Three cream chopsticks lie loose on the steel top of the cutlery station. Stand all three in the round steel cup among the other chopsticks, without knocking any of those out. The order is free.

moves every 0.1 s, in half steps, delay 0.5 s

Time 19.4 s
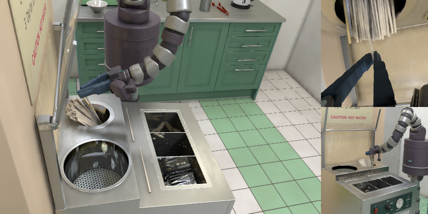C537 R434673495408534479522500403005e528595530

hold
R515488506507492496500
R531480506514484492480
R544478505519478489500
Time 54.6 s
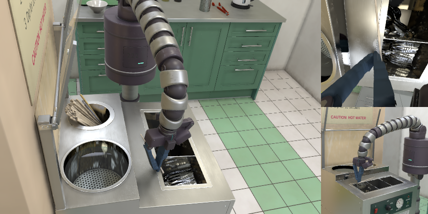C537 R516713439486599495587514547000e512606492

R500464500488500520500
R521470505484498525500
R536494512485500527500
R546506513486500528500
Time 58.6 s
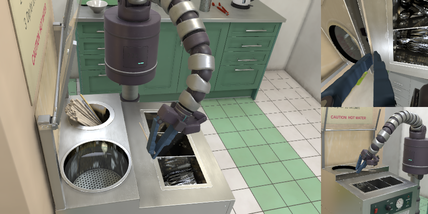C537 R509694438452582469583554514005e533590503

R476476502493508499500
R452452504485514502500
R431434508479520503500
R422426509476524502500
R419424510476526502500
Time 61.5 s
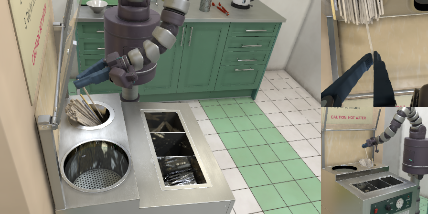C537 R434657486410537476528505404005e525577527

R502528504499498498514
R499516503
hold
hold
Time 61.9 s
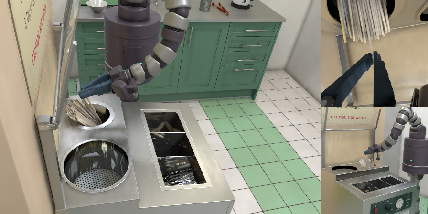C537 R436672491409536479522500403005e526591525

R500498500500500500500
R498498501
hold
hold
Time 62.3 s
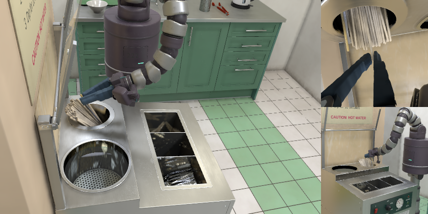C537 R437679492409537479522500403017e525596524

hold
R511484503
R523470505
R534456508
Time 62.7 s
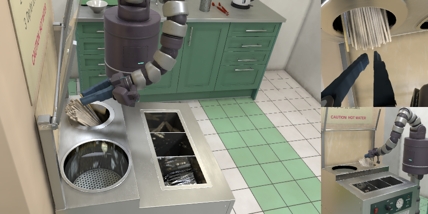C537 R437679491409537479522500403020e525596524

R539450513
R539448513
R538450511
R530462509
R519474505
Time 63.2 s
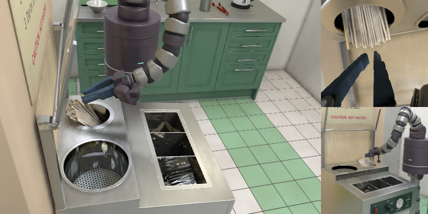C537 R439676492409537479523500403020e528593526

R506486503
hold
R498496501
hold
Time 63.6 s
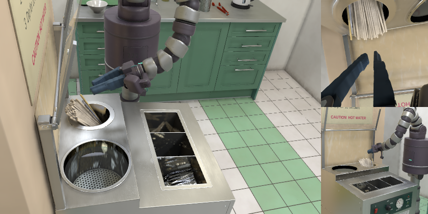C537 R448665494410537479523500403020e537584532

hold
hold
hold
hold
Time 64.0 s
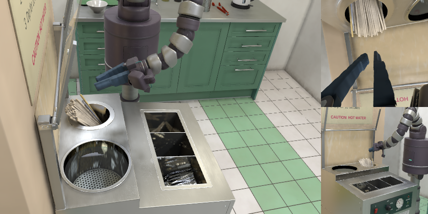C537 R451661495409537479523500403020e539581534

hold
hold
hold
hold
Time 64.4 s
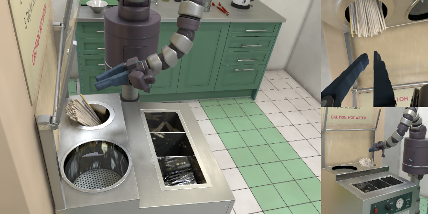C537 R451661495409537479522500403020e539581534

hold
hold
hold
hold
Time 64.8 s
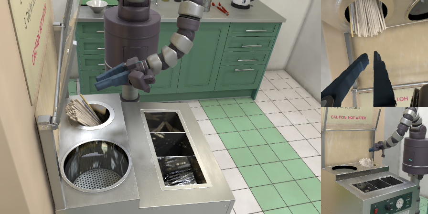C537 R451661495409537479522500403020e539581534

done
